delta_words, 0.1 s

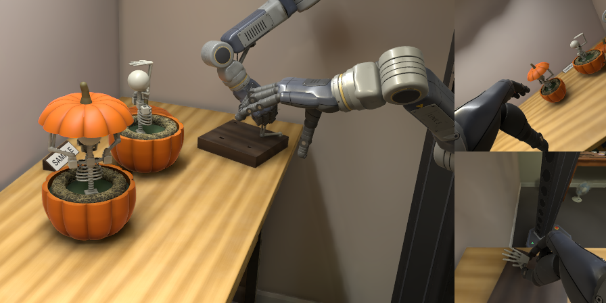R 138 639 1574, 17 84 52, 83 17 -54, 7, tips 15 30 125, 16 61 126, 6 44 74, -10 40 66, -21 39 60. L 105 420 976, -40 90 16, 83 43 -35, 96, tips 15 12 123, 21 -106 124, 4 -106 125, -13 -107 122, -28 -104 102. Base. Camera 737, 2 43 90, 100 -6 0

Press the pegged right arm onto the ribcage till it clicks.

R right 0 tipaway 0 close 7t500506500i501494500m500500500r500500499l500500500 L right 0 B500500500
